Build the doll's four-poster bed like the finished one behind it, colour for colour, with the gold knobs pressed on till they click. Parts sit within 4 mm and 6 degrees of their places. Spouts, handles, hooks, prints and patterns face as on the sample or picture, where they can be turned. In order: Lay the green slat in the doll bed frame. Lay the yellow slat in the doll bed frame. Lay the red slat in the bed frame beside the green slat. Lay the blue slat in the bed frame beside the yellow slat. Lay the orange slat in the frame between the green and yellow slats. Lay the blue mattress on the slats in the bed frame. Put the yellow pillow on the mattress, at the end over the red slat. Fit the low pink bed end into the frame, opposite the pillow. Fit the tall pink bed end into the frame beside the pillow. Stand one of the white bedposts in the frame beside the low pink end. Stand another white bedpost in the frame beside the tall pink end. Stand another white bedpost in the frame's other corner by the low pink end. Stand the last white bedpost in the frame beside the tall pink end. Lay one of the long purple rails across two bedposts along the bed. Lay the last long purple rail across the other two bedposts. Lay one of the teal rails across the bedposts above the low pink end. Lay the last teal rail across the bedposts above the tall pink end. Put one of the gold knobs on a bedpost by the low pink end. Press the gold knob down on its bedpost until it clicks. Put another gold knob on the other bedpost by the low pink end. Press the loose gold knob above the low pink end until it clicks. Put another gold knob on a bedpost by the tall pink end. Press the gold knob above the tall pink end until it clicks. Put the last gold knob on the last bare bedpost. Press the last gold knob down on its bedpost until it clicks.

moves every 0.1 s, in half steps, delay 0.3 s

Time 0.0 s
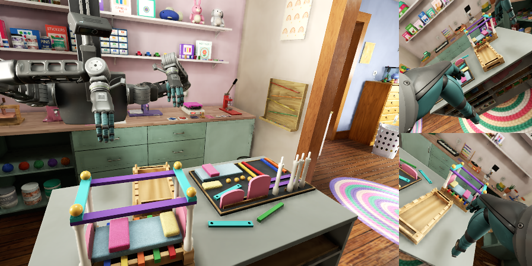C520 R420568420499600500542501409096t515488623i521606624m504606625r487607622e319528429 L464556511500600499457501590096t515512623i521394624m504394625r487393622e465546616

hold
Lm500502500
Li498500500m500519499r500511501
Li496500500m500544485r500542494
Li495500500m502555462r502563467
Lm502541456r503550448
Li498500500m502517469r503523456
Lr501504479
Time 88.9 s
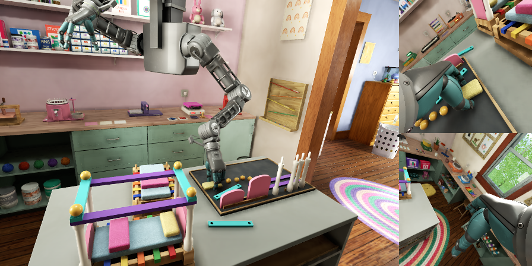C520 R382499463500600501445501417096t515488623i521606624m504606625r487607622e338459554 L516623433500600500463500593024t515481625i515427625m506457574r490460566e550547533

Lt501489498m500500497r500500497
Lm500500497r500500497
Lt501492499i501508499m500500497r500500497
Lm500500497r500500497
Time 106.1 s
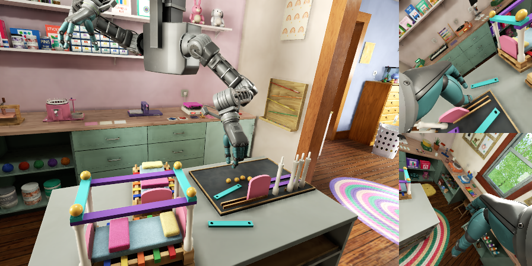C520 R382499463500600501445501417096t515488623i521606624m504606625r487607622e338459554 L531584409501600498461502592010t515471624i515435625m507456574r490460566e554539517

L582518528502498500500
L563524521502498500500
L542530514
L519530507500498500500
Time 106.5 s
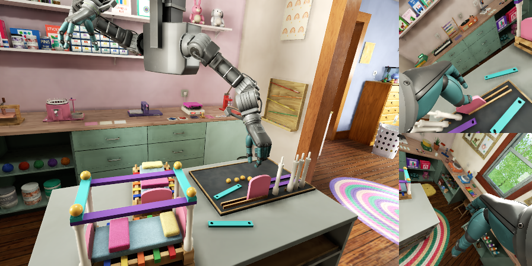C520 R382499463500600501445501417096t515488623i521606624m504606625r487607622e338459554 L552586416500600499458501591010t515471624i515435625m507456574r490460566e558537528

L506524501
L500514500
L500506500
hold
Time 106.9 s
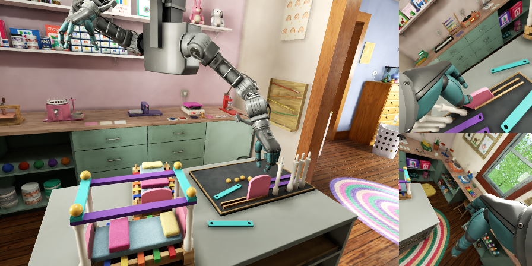C520 R382499463500600501445501417096t515488623i521606624m504606625r487607622e338459554 L559592419500600500457500590010t515471624i515435625m507456574r490460566e559538532

hold
hold
L500508500
L500518500500502500500
L500522500
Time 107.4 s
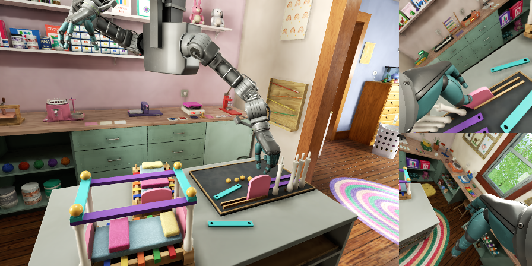C520 R382499463500600501445501417096t515488623i521606624m504606625r487607622e338459554 L559594419500600500457500590010t515471624i515435625m507456574r490460566e558538532

L500522500
L500522500
L500524500
L500522500
